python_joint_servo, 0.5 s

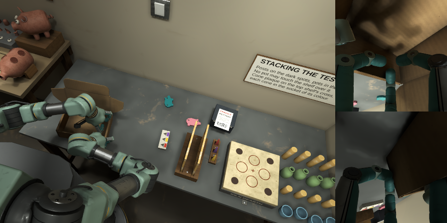R joints 37 23 -81 115 51 -122 118, 416 -74 34, 50 -9 -86, 86 10 49, 6, tips 0 -6 132, 17 8 131, -7 2 132. L joints 48 8 -69 88 72 -111 3, 498 -25 61, 24 -6 -97, 18 98 -1, 20, tips 0 18 133, 14 -9 133, -16 -10 135. Torso joints 437. Base. Camera 34 -431 1034, 54 10 -84, 26 -96 6
right.servo_j([0.639, 0.393, -1.407, 2.006, 0.895, -2.132, 2.063])
right.gripper.move(0.006)
right.move_thumb(0.000, -0.006, 0.132)
right.move_index(0.017, 0.008, 0.131)
right.move_middle(-0.007, 0.002, 0.132)
left.servo_j([0.843, 0.138, -1.209, 1.536, 1.253, -1.930, 0.054])
left.gripper.move(0.020)
left.move_thumb(0.000, 0.018, 0.133)
left.move_index(0.014, -0.009, 0.133)
left.move_middle(-0.016, -0.010, 0.135)
torso.move(0.437)
base.move(0.000, 0.000, 0.000)

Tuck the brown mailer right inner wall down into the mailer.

right.servo_j([0.628, 0.390, -1.409, 2.022, 0.890, -2.164, 2.080])
right.gripper.move(0.009)
right.move_thumb(0.000, -0.009, 0.132)
right.move_index(0.019, 0.009, 0.131)
right.move_middle(-0.009, 0.003, 0.132)
left.servo_j([0.871, 0.120, -1.217, 1.525, 1.333, -2.005, 0.096])
left.gripper.move(0.023)
left.move_thumb(0.000, 0.017, 0.133)
left.move_index(0.014, -0.010, 0.133)
left.move_middle(-0.017, -0.016, 0.138)
